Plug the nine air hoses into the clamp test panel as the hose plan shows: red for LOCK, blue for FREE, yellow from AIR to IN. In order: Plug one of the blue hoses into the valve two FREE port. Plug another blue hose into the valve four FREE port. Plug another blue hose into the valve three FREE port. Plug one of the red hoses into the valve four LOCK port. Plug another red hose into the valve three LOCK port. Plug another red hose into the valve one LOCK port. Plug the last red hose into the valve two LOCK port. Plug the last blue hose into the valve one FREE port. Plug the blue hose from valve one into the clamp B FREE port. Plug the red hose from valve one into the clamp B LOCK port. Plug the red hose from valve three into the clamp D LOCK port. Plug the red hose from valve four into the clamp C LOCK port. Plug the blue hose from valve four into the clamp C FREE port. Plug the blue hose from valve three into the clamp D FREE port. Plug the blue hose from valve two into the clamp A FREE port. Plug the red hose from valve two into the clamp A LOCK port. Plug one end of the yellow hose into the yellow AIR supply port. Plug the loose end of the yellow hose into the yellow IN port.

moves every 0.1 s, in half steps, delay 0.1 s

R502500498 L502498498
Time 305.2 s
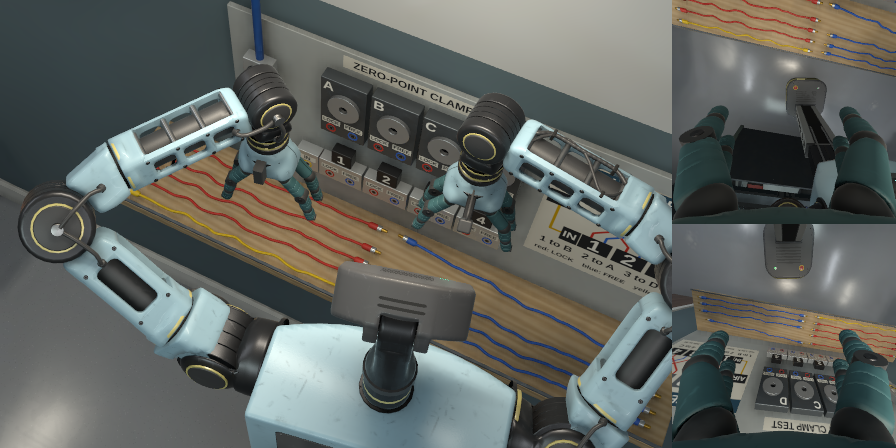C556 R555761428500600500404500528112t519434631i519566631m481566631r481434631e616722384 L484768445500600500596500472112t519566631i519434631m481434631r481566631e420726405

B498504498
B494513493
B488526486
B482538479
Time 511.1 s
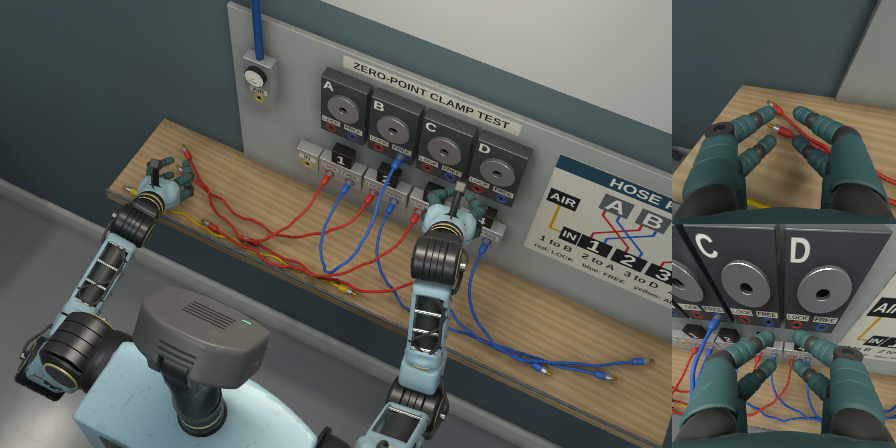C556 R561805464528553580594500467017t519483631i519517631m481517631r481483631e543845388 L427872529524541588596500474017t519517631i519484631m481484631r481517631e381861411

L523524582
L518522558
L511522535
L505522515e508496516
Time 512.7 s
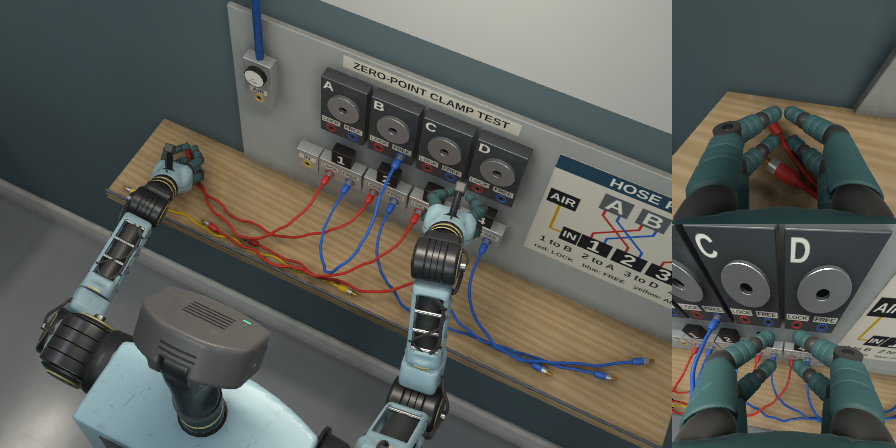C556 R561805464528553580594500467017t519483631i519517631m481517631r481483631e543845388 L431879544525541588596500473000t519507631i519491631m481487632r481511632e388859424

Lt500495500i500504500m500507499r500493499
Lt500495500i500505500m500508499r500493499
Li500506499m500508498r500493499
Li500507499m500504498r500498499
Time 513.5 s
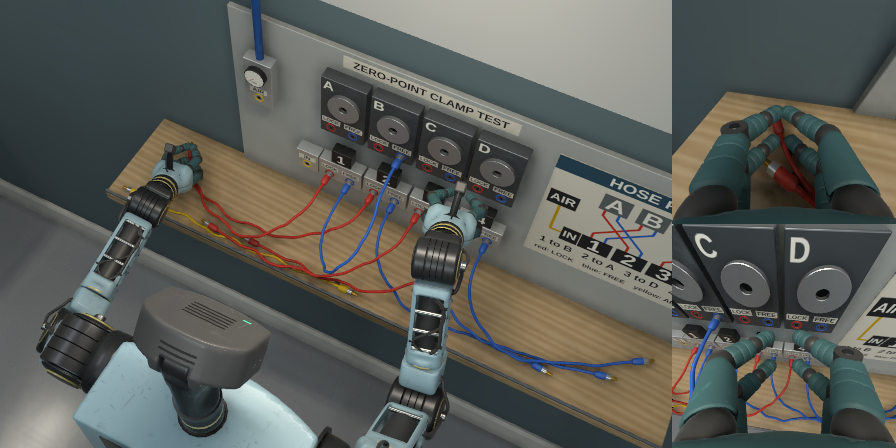C556 R561805464528553580594500467017t519483631i519517631m481517631r481483631e543845388 L431879544525541588596500473000t519504633i519492633m481488633r481508632e389859424

L500498496t500466473i500545457m500548458r500454458
L502492495
L509478487500502500500t500468474i500545458
L521462479
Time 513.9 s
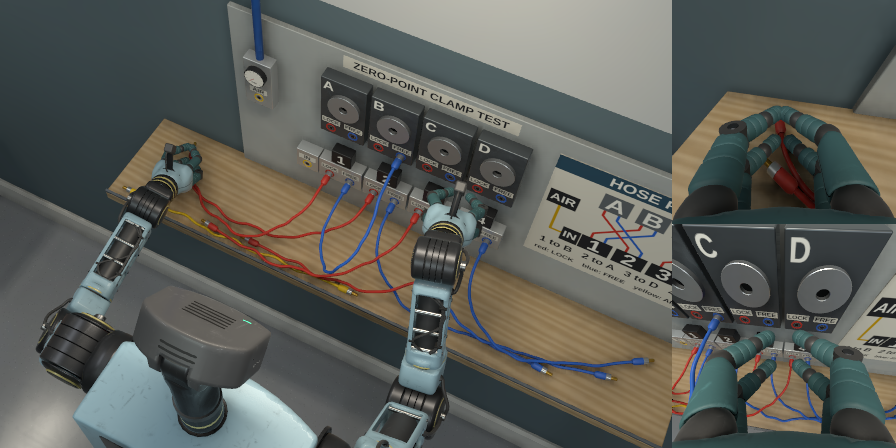C556 R561805464528553580594500467017t519483631i519517631m481517631r481483631e543845388 L431879543525541588596500473000t519501631i519493632m481489633r481507632e388859424

L544446463502504499500
L566434449500506500500t500469475
L586430439500508500500
L595426435500508500500e529512495
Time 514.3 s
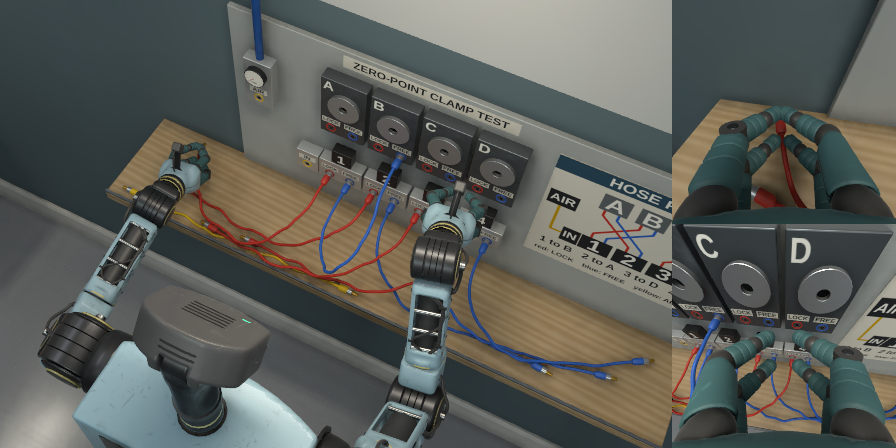C556 R561805464528553580594500467017t519483631i519517631m481517631r481483631e543845388 L438871538527541587596500470000t519501631i519493632m481489632r481507632e389860422

L599426435500508500500
L599424433500510500500
L600424432502510499500
L600422432502510499500
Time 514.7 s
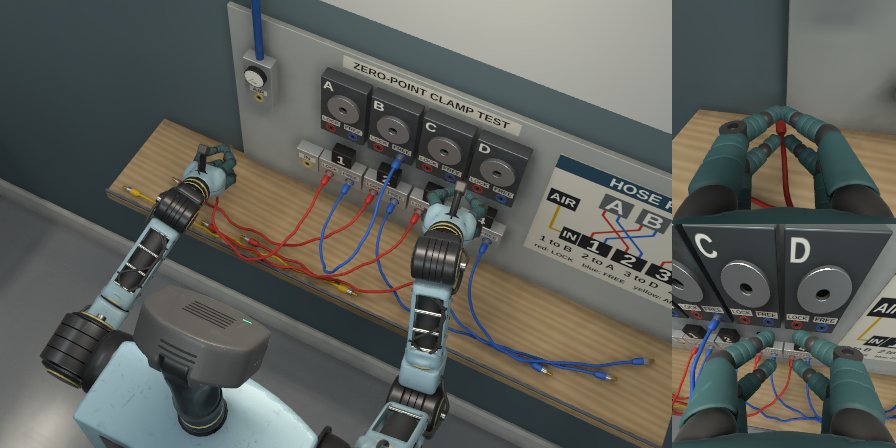C556 R561805464528553580594500467017t519483631i519517631m481517631r481483631e543845388 L454859527531541586594500466000t519501631i519493632m481490632r481507632e395862421

L600424432500508500500e555502517
L600422432500508500500
L600424432499510498500
L600424432499510498500
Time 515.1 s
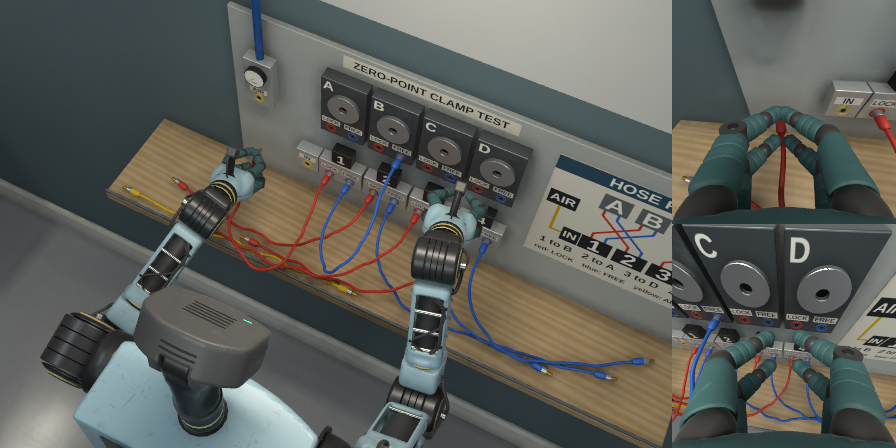C556 R562805464528553580594500467017t519483631i519517631m481517631r481483631e543845388 L470847516535541584592501462000t519501631i519493632m481490632r481507632e403863423

L599424433500510500500e573488526
L599424433500510500500e578482526
L599426433500510500500e580478527
L599424433500510500500e586474524
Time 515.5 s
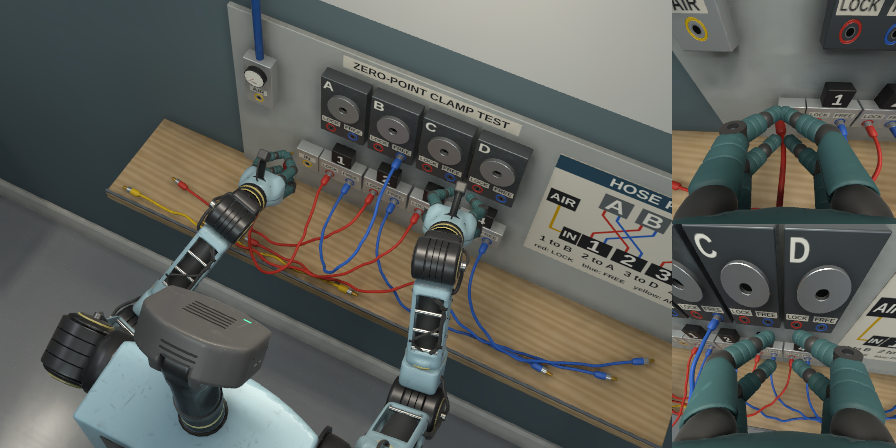C556 R562805464528553580594500467017t519483631i519517631m481517631r481483631e543845388 L487834506539541582590500457000t519501631i519493632m481490632r481507632e415862426

L598424431500508500500e589468523
L598424431502508499500e589462518
L599426433500508500500e589456514
L598430440500510500500e586452511
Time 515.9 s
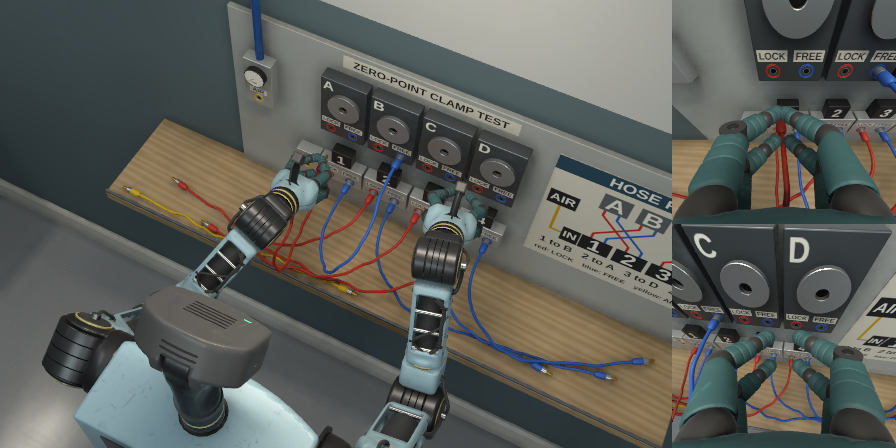C556 R562805464528553580594500467017t519483631i519517631m481517631r481483631e543845388 L503823495543541581588501453000t519501631i519493632m481490632r481507632e430857430

L590442457499508498500e576452509
L580456476499508498500
L559472493
L538486504
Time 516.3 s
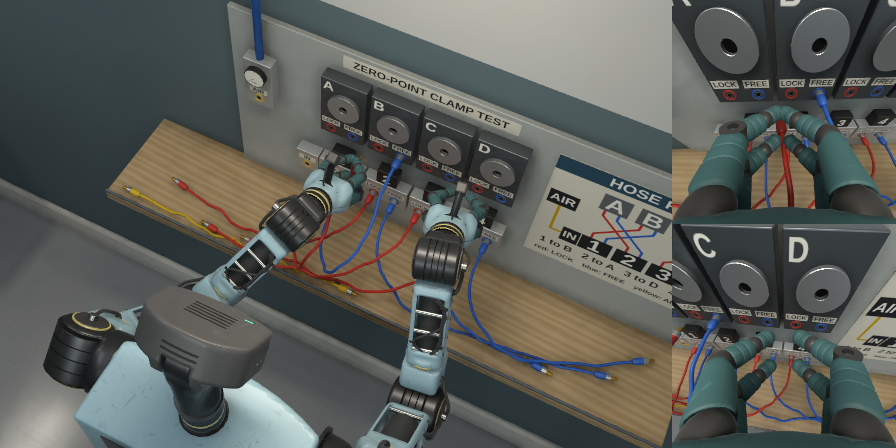C556 R562805464528553580594500467017t519483631i519517631m481517631r481483631e543845388 L518813489546541579586500449000t519501631i519493632m481490632r481507632e443849432

L519494506
L506498504502502499500
hold
hold
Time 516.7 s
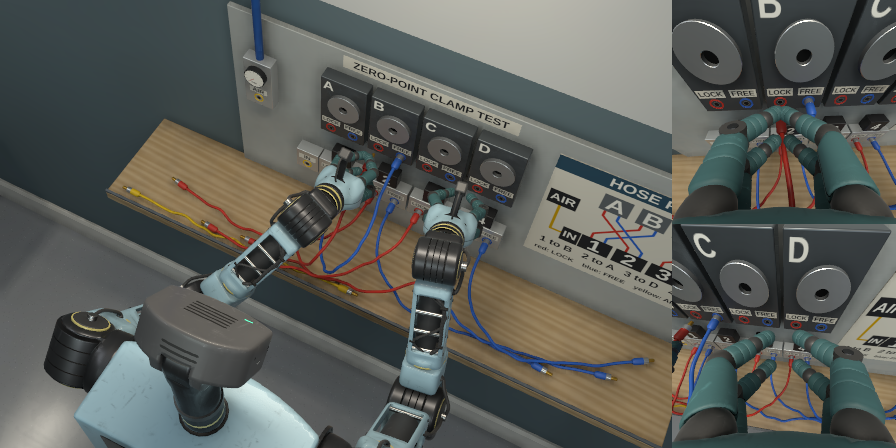C556 R562805464528553580594500467017t519483631i519517631m481517631r481483631e543845388 L522812489547541578586500448000t519501631i519493632m481490632r481507632e446846432

hold
hold
hold
L496500500
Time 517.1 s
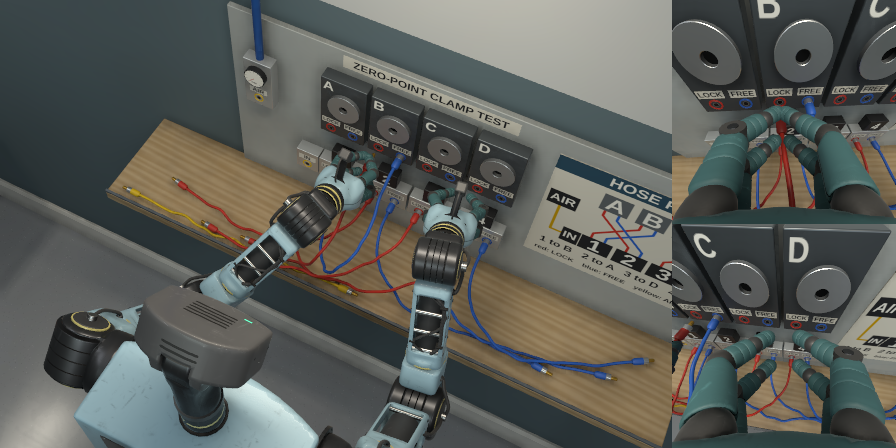C556 R562805464528553580594500467017t519483631i519517631m481517631r481483631e543845388 L522813489547541578586500448000t519501631i519493632m481490632r481507632e446846432

L494500501
hold
hold
hold
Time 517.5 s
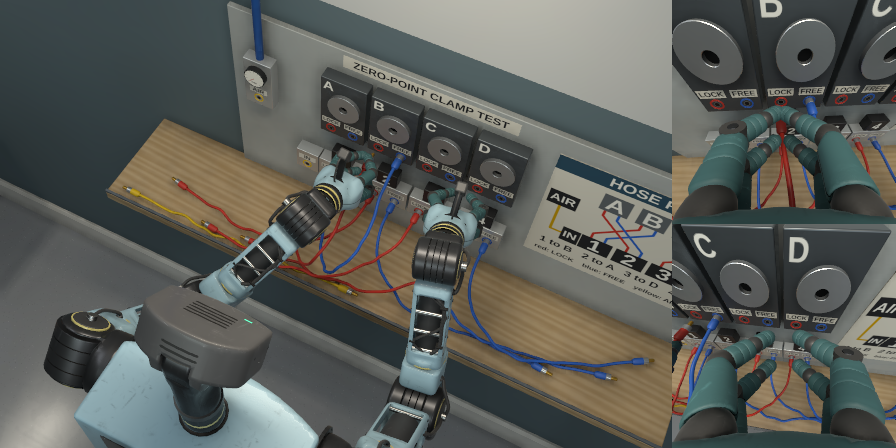C556 R562805464528553580594500467017t519483631i519517631m481517631r481483631e543845388 L522813490547541578586500448000t519501631i519493632m481490632r481507632e446847432

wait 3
L501498502509504496500
L504498504516506492500
L506500508516506492500
L505500511
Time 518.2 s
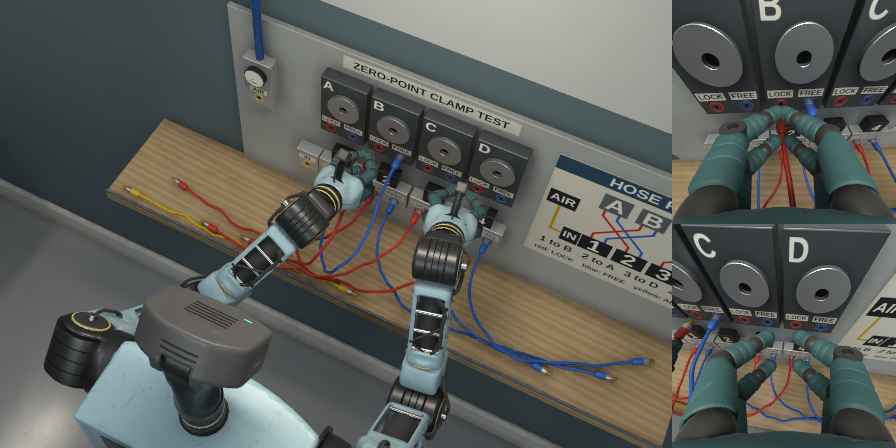C556 R562805464528553580594500467017t519483631i519517631m481517631r481483631e543845388 L522812490549537579585501447000t519501631i519493632m481490632r481507632e445848432

L504500512
L504500512
L504500512
L504498509
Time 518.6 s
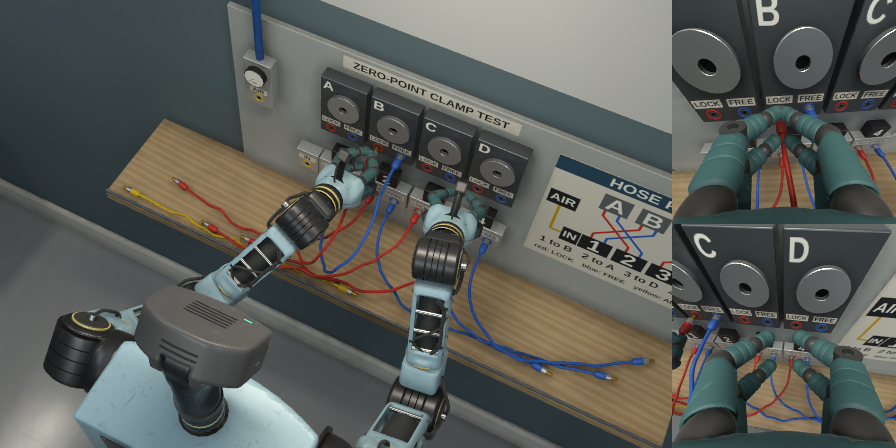C556 R562805464528553580594500467017t519483631i519517631m481517631r481483631e543845388 L523813492551533580584501446000t519501631i519493632m481490632r481507632e443848432

hold
hold
L499500503
hold
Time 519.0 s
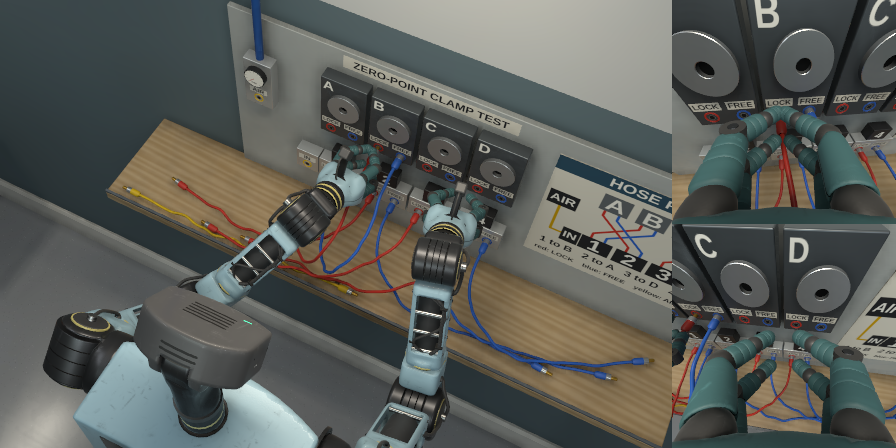C556 R562805464528553580594500467017t519483631i519517631m481517631r481483631e543845388 L524812493551533580584501446000t519501631i519493632m481490632r481507632e444848433

L499500503
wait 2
L503500510
L506502517
L507502523
L509504527
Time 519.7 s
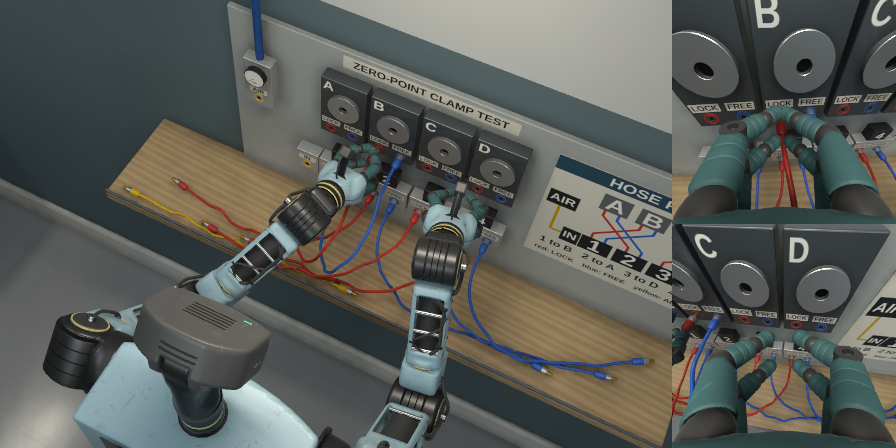C556 R562805464528553580594500467017t519483631i519517631m481517631r481483631e543845388 L524812494551533579584501446000t519501631i519493632m481490632r481507632e444847433

L509504527
L511504526
L510504524t500470477i500544460m500546461r500456461
L508504521t500473480i500541466m500542467r500459467
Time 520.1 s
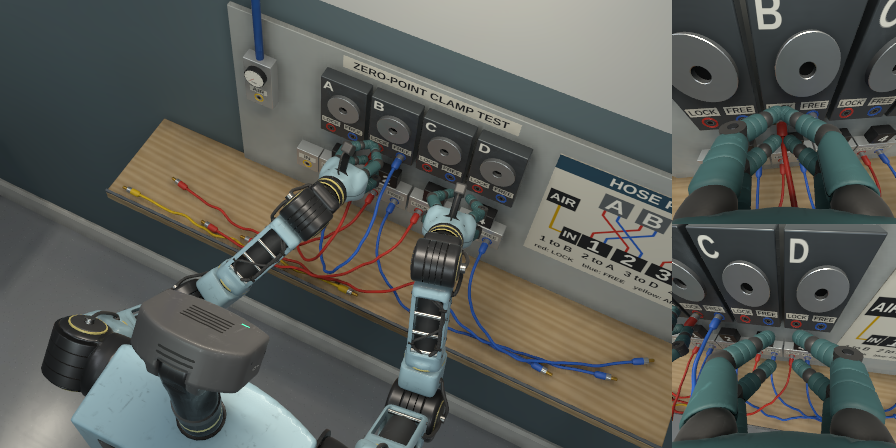C556 R561805463528553580594500467017t519483631i519517631m481517631r481483631e543845388 L525812496551533579584501446000t519501631i519493632m481490632r481507632e445846434

L501502506
L497500495t500476484i500537473m500538473r500463473e492506502
L494500487t500478485i500534475m500536476r500465476
L493500486t500477485i500535475m500537475r500464475
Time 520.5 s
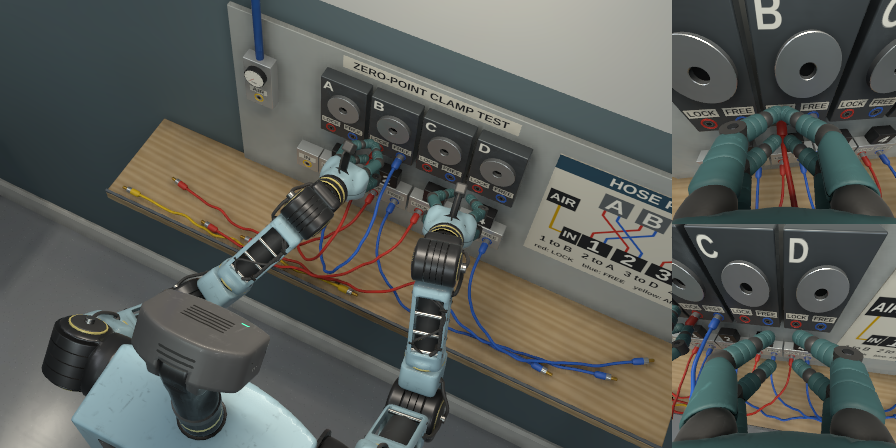C556 R562805464528553580594500467017t519483631i519517631m481517631r481483631e543845388 L525813496551533579584501446000t519501631i519492632m481490632r481507632e445846434

L491498487t500476484i500536473m500538474r500463474
Lt500475483i500537472m500539472r500462472
Li500538471m500540471r500462471
Lt500474482i500539470m500540470r500461470
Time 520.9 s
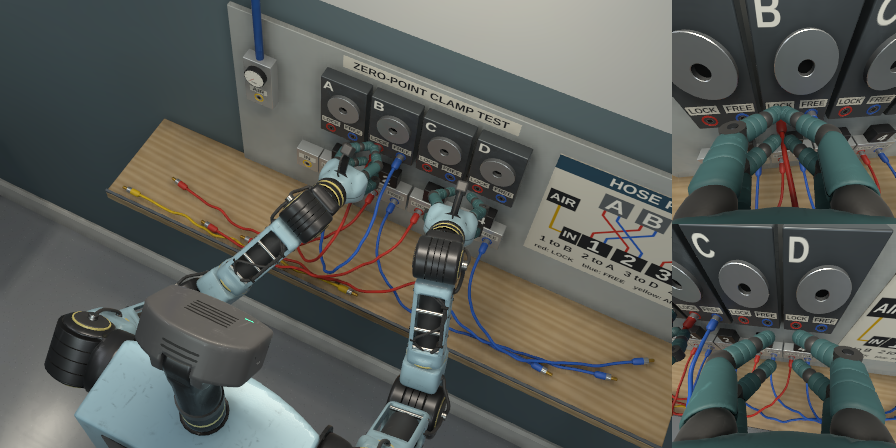C556 R562805465528553580594500467017t519483631i519517631m481517631r481483631e543845388 L525813495551533580584501446000t519501631i519492632m481489632r481507632e444847434

Li500540469m500541469r500460469
L496498493t500473481i500540468m500542468r500459468
Lt500472480i500541466m500543467r500459466
Lt500472479i500542465m500543465r500458465
Lt500471479i500542464m500544464r500457464
Lt500471478i500543463m500545463r500457463
Lt500470477i500544461m500545461r500456461
Li500544460m500546460r500455460
Lt500469476i500545459m500547459r500455459
Lt500469475i500545458m500547458r500455458
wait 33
R511498490 L496498496t500470477i500544460m500546460r500456460
R527498482 L496498497t500482487i500533476m500534476r500468476
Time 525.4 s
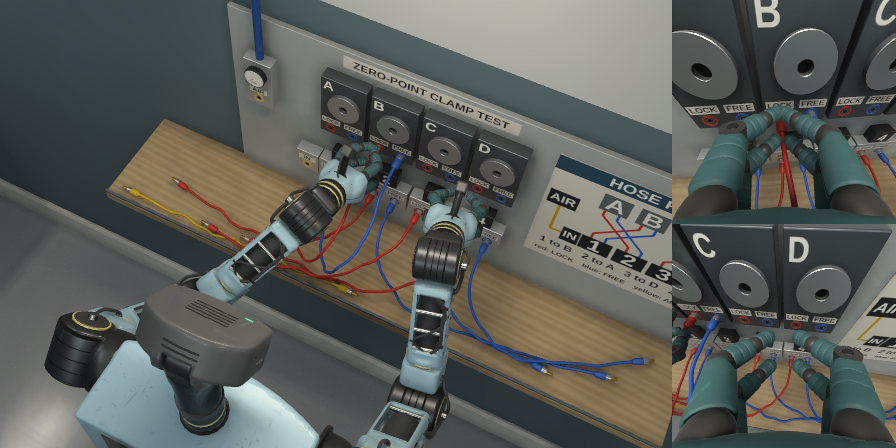C556 R562805464528553580594500467017t519483631i519517631m481517631r481483631e543845388 L525813495551532580584501446000t519501631i519492632m481490632r481507632e444848433

R556498468 L499496498t500503497i500508493m500510493r500492493
R581498455 L499496498t500515501i500492499m500495499r500508499
R602498445 Lt500513501i500490500m500493499r500510499
R614498437 Lm500492499r500510500
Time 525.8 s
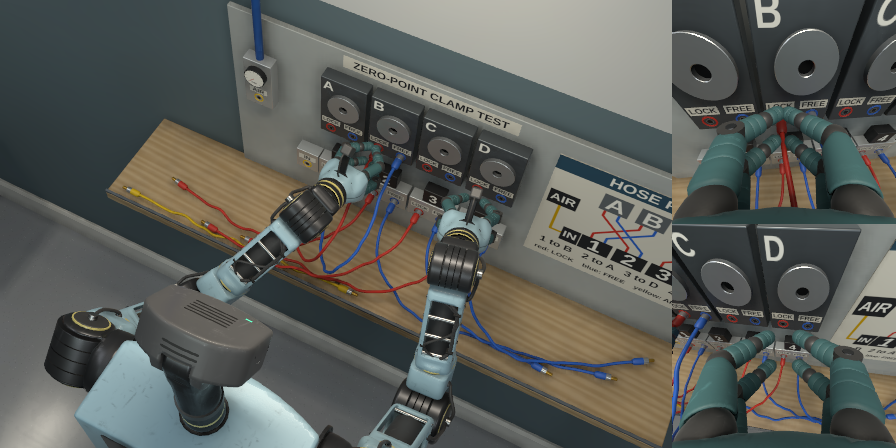C556 R569805461528553580594500467017t519483631i519517631m481517631r481483631e546845386 L525813495551532580584501446000t519507630i519493630m481489631r481509631e444847434

R619498434 L498494496m500495500r500506500
R620498436 L496490497i500498500m500499500r500501500
R616498438 L493480495t500501500
R607498442e547486468 L484470490500498500500
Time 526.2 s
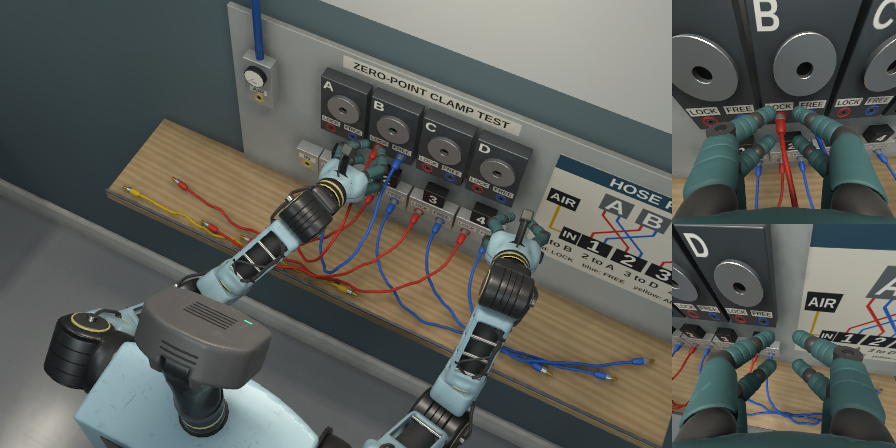C556 R589805451527553580595500468017t519483631i519517631m481517631r481483631e553845381 L525812495551533580584501446016t519516631i519484631m481482631r481518631e444847434

R585498451 L462466487501490497500
R561496465 L437468486501480497500
R532496480 L413486487501470497500
L396508489499462498500e472524494
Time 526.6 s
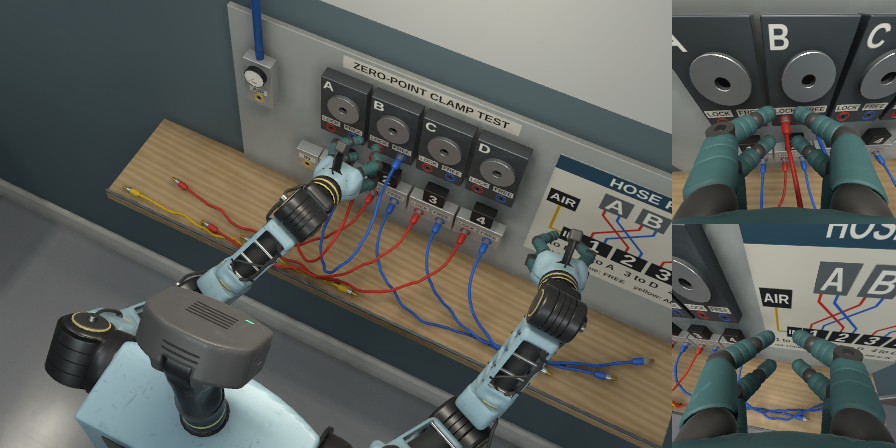C556 R604805442527553580595500468017t519483631i519517631m481517631r481483631e559843376 L520807493548532582586501449017t519517631i519484631m481483631r481517631e444846434

L391536492497458499500
L393562491496454500500
L397580491494454501500
L399588490492452502500
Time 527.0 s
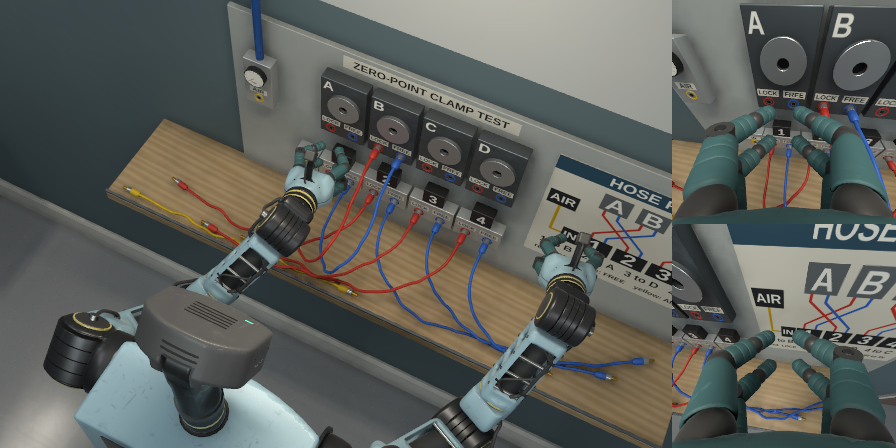C556 R606805442528553580594500467017t519483631i519517631m481517631r481483631e560842376 L504811492530532590595499468017t519517631i519484631m481483631r481517631e439852432

L399590490492454502500e450540467
L399592490490454503500e448536468
L400592492492454502500e448534468
L402594491492452502500e462536450
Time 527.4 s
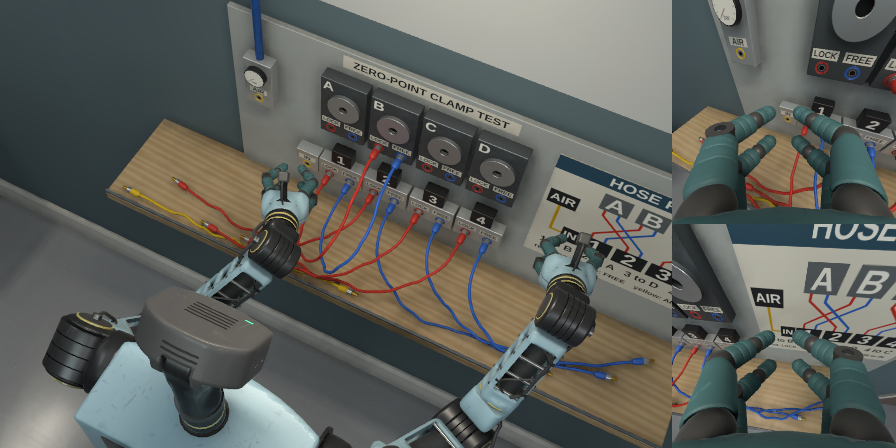C556 R606805441528553580594500467017t519483631i519517631m481517631r481483631e560842376 L487825490507536593600499493017t519517631i519484631m481483631r481517631e430859426

L411596484494452501500e476536429
L421602477494452501500e490536409
L436610465496452500500e502530396
L448616459496452502500e507522398
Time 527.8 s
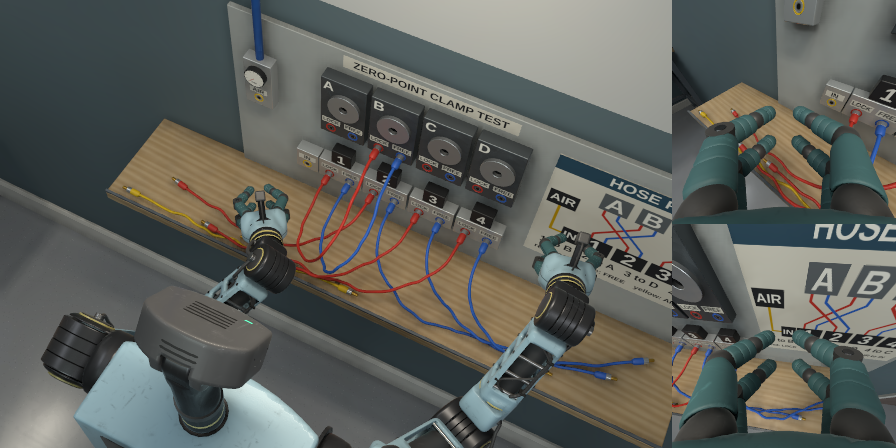C556 R606805442528553580594500467017t519483631i519517631m481517631r481483631e560842376 L472841489484540590598499518017t519517631i519484631m481483631r481517631e425865416

L455616455498454501500e512514403
L461610457498458501500e516508416
L469588464498466501500e513504440
R497498499 L478564473498476501500
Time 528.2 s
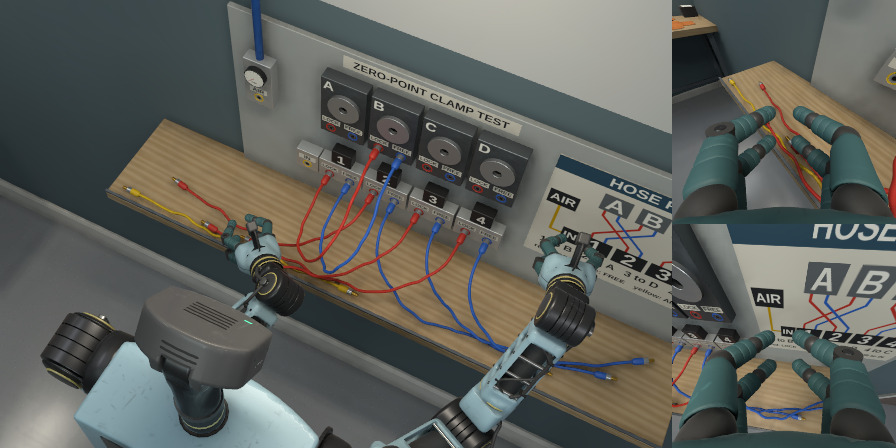C556 R606805441528553580594500467017t519483631i519517631m481517631r481483631e560842376 L464859482461541583591500543017t519517631i519484631m481483631r481517631e426868400

L486536485500486500500
hold
hold
hold
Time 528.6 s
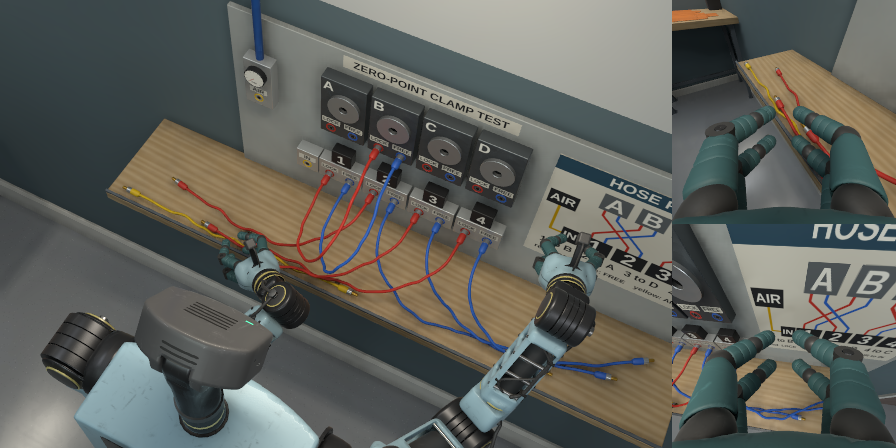C556 R606805442528553580594500467017t519483631i519517631m481517631r481483631e560842376 L461868479453541578585500552017t519517631i519484631m481483631r481517631e426869395

hold
hold
hold
R494498501
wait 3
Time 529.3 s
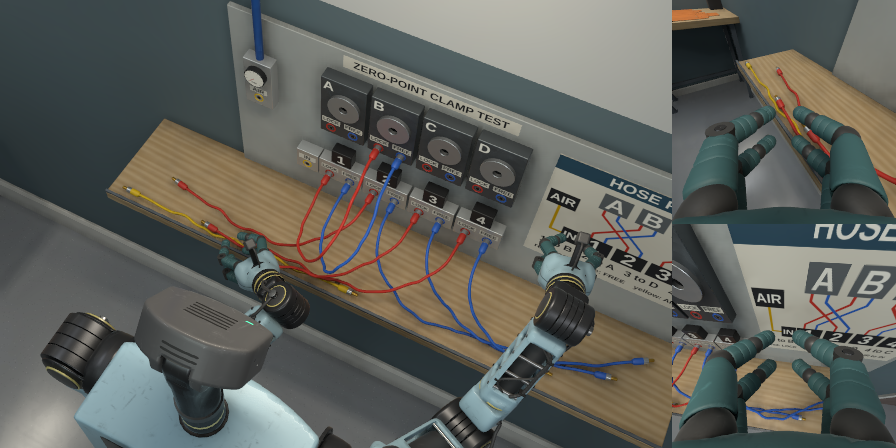C556 R606805442528553580594500467017t519483631i519517631m481517631r481483631e560842376 L461868479452541578585500552017t519517631i519484631m481483631r481517631e427869395

hold
L497500499
R494498501 L496500502 B499499500
R494498505 L494500505 B498497500
R491496509 L493500508 B497496500
R492496511 L493498513 B496495500
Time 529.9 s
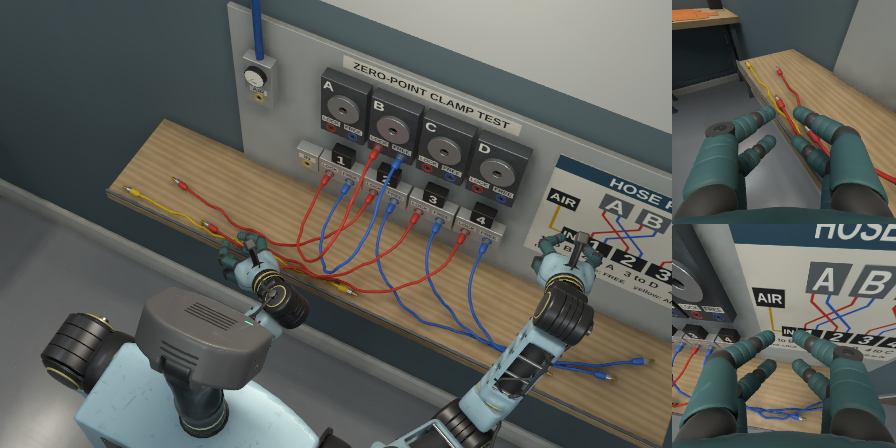C556 R606805442528553580594500467017t519483631i519517631m481517631r481483631e560842375 L461868479452541578585500552017t519517631i519484631m481483631r481517631e427869395

R490498516 L490498516 B494494500
R486498521 L487500520 B493492500
R485498523 L485500523 B493491500
R484498526 L484500526 B493490500
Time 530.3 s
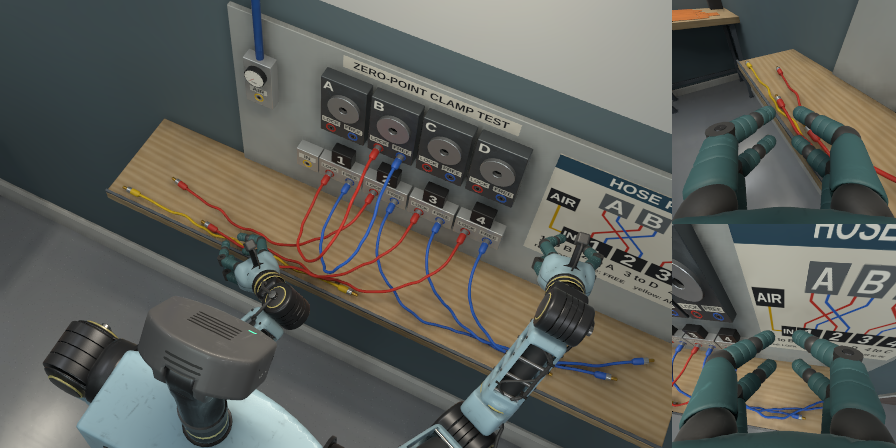C556 R606805441528553580594500467017t519483631i519517631m481517631r481483631e561842374 L461868478452541578585500552017t519517631i519484631m481483631r481517631e428869393

R484498530 L484498530 B492489500
R480498532 L483500533 B490488500
R480498532 L481498534 B490488500
R478498533 L481498534 B490487500
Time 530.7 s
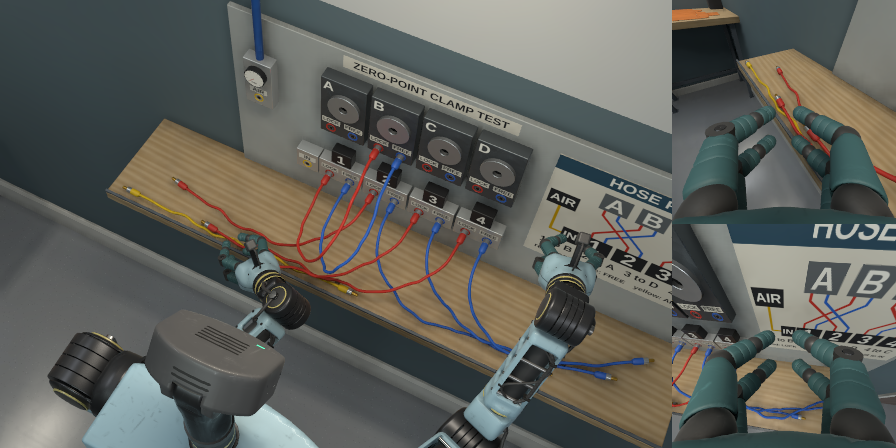C556 R606805441528553580594500467017t519483631i519517631m481517631r481483631e562841371 L461868478452541578585500552017t519517631i519484631m481483631r481517631e430869390

R479498535 L479498535 B490487500
R479500539 L481500538 B489486500
R478498538 L478498538 B489487500
R478496538 L478500538 B489486500
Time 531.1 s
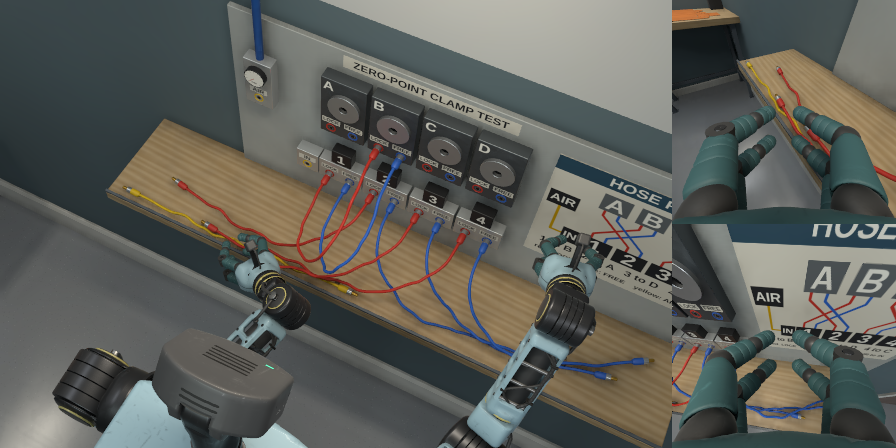C556 R606805441528553580594500467017t519483631i519517631m481517631r481483631e564841367 L462868478452541578585500552017t519517631i519484631m481483631r481517631e432868387

R478496536 L478498538 B489487500
R478498538 L478498538 B489487500
R479498535 L480498537 B490487500
R481498534 L481500534 B490488500
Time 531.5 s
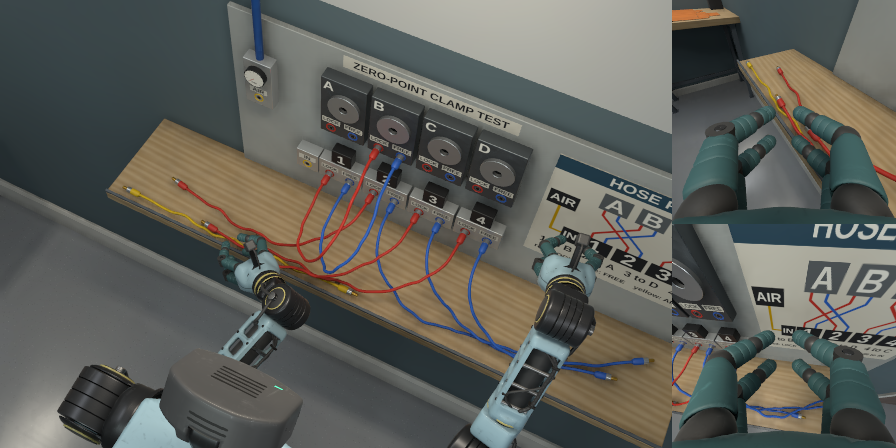C556 R606805441528553580594500467017t519483631i519517631m481517631r481483631e565839363 L461868478452541578585500552017t519517631i519484631m481483631r481517631e435868384

R482500531 L483500533 B491489500
R483500529 L483500529 B492490500
R482498527 L482498527 B493490500
R486498525 L487498524 B493491500
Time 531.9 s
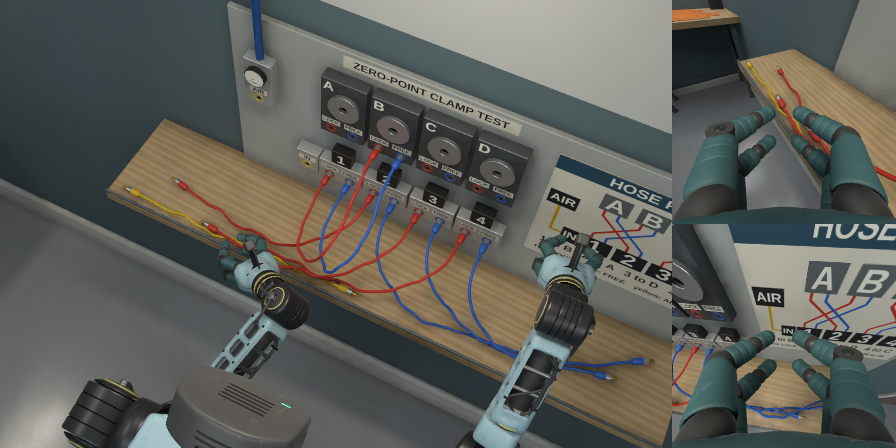C556 R606805441528553580594500467017t519483631i519517631m481517631r481483631e566838360 L461868478452541578585500552017t519517631i519484631m481483631r481517631e437867382

R486498521 L488498521 B494492500
R488496517 L488498517 B495494500
R489498514 L491500513 B496496500
R492498511 L494500510 B497497500
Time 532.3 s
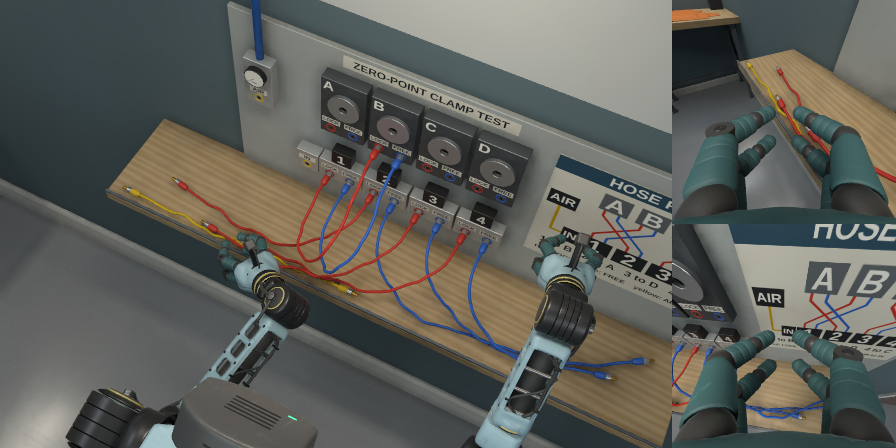C556 R606805441528553580594500467017t519483631i519517631m481517631r481483631e567837358 L461868478452541578585500552017t519517631i519484631m481483631r481517631e438867380

R492498506 L494500505
hold
hold
hold
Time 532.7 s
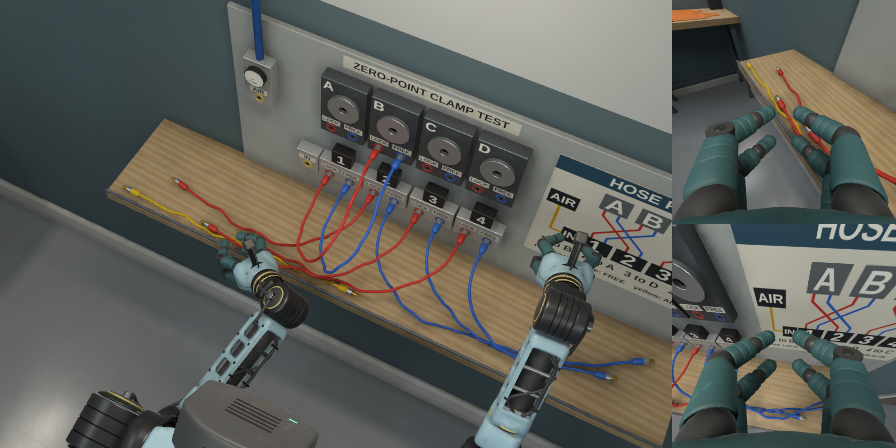C556 R605805442528553580594500467017t519483631i519517631m481517631r481483631e566836358 L461868479453541578585500552017t519517631i519484631m481483631r481517631e439867380

hold
hold
L487506520496500506500
L474514542493500513500
L460522569489500519500
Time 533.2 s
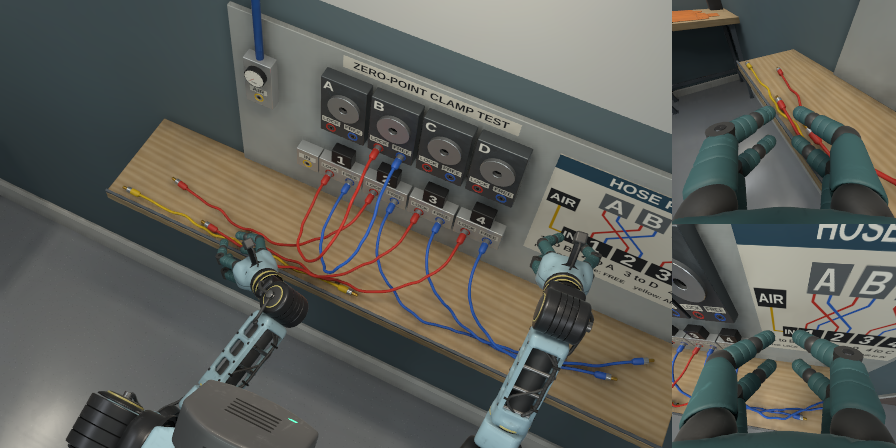C556 R605805442528553580594500467017t519483631i519517631m481517631r481483631e566836358 L460868480452541577585502552017t519517631i519484631m481483631r481517631e439867380

L451526582487500522500
L451528582487500522500
L457530571487500520500
L471528546493500513500
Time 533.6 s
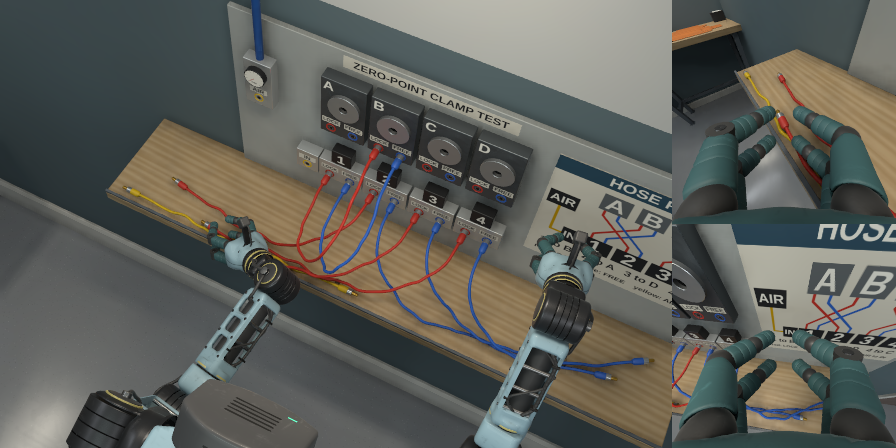C556 R605805442528553580594500467017t519483631i519517631m481517631r481483631e566836358 L453873493446540574584516552017t519517631i519484631m481483631r481517631e438864389

L485524523
L496520509
L503516505
L508510512
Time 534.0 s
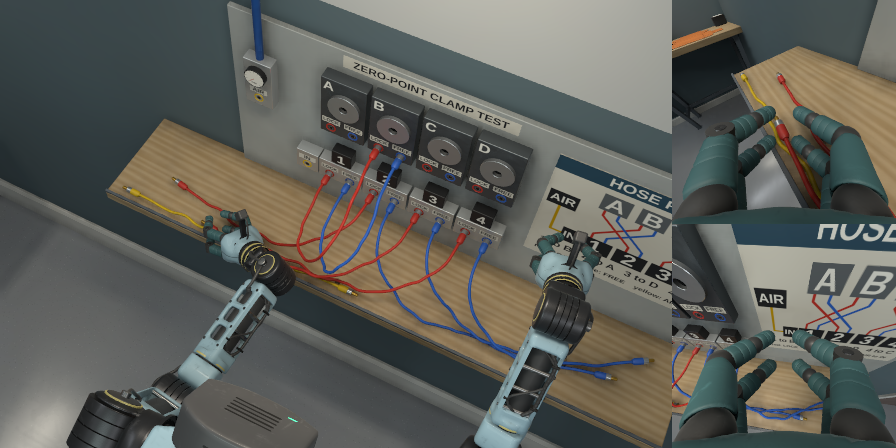C556 R605805442528553580594500467017t519483631i519517631m481517631r481483631e566837358 L450877498444540573583520552017t519517631i519484631m481483631r481517631e438862393

L513504518
L518502522
L518500522501500497500
L510502515507500487500
